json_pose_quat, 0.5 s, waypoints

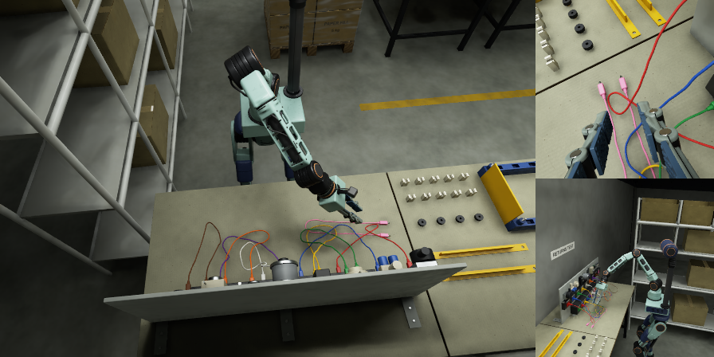R 549 271 169, 15 63 -77, 97 -23 0, 34. Base. Camera 993 -42 1164, -53 2 -85, 9 100 -3
{"arm": {"position": [0.549, 0.271, 0.169], "rotation": [0.212, -0.737, -0.583, -0.269], "gripper": 0.034}, "base": [0.000, 0.000, 0.000]}

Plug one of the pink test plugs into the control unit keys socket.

{"arm": {"position": [0.524, 0.376, 0.119], "rotation": [0.225, -0.708, -0.616, -0.262]}}
